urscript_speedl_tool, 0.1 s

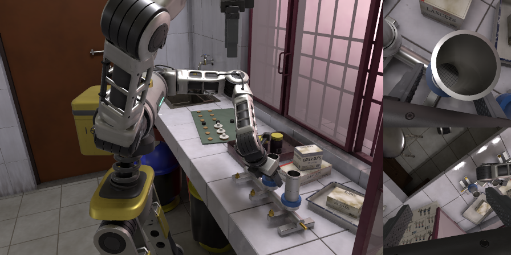R 81 110 689, 0 100 0, 6 0 100, 110. L 246 590 900, 44 83 35, 61 0 -79, 69. Base. Camera 1506, -1 40 92, 100 4 0

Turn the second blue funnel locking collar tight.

speedl(in_tool([0.000, 0.000, 0.000, 0.00, 0.00, 0.00]), a=5) # right
rq_move(0) # right
speedl(in_tool([-0.003, 0.008, -0.003, 0.59, -0.07, -0.87]), a=5) # left
rq_move(122) # left
set_base([0.000, 0.000, 0.00])
